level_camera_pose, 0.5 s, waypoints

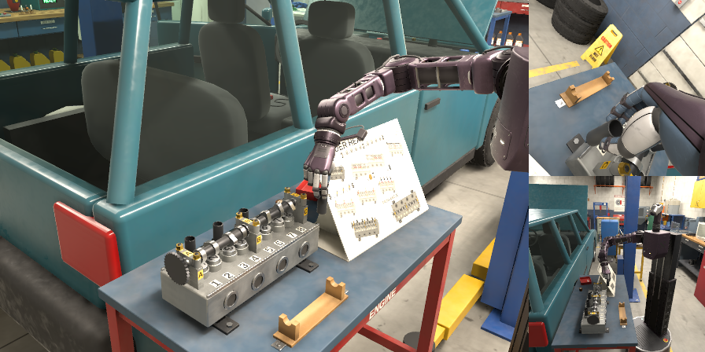R 152 553 1127, 1 100 0, -39 0 -92, 19, tips 12 20 105, 20 51 106, 5 52 105, -9 34 53, -18 33 48. Base. Camera 1559, 1 41 91, 100 -2 0
R538638532501600500461500408019t500500500i500500500m500500500r500500500l500500500 B500500500

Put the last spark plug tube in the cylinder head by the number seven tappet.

R510627540500600500439500421004t501506499i499496499m500499499r500500501
